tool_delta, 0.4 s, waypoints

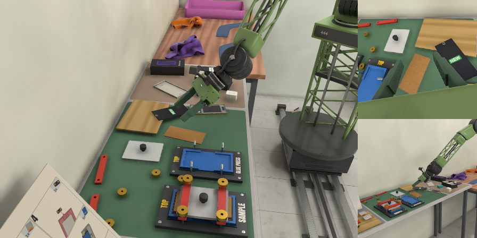R 7 568 864, -74 66 -17, -24 -2 97, 71. Base. Camera 1470, 0 57 82, 100 0 0

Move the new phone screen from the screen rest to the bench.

R487603524519496481500
